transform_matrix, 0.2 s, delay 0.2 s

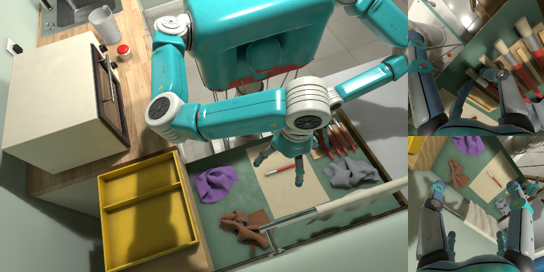R 476 -88 1208, 0 0 -100, 0 100 0, 126, tips 0 -73 123, 72 0 123, 0 72 123, -72 0 123. L 251 216 778, 1 1 -100, -5 100 1, 22, tips 0 18 123, 96 0 109, 0 -18 123, -93 0 111. Base. Camera 670 -264 1773, -48 0 -88, 25 96 -14
right matrix: -1.000 0.000 -0.003 0.476 0.000 1.000 0.000 -0.088 0.003 0.000 -1.000 1.208; gripper: 0.126; thumb: 0.000 -0.073 0.123; index: 0.072 0.000 0.123; middle: 0.000 0.072 0.123; ring: -0.072 0.000 0.123
left matrix: -0.998 -0.054 0.010 0.251 -0.054 0.999 0.007 0.216 -0.011 0.006 -1.000 0.778; gripper: 0.022; thumb: 0.000 0.018 0.123; index: 0.096 0.000 0.109; middle: 0.000 -0.018 0.123; ring: -0.093 0.000 0.111
base: 0.000 0.000 0.000

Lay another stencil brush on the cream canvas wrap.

right matrix: -1.000 0.000 -0.002 0.476 0.000 1.000 0.001 -0.088 0.002 0.001 -1.000 1.208
left matrix: -0.998 -0.055 0.010 0.251 -0.055 0.998 0.008 0.216 -0.011 0.007 -1.000 0.767; thumb: 0.000 0.017 0.123; index: 0.096 0.000 0.108; ring: -0.097 0.000 0.108
base: 0.000 0.000 0.001
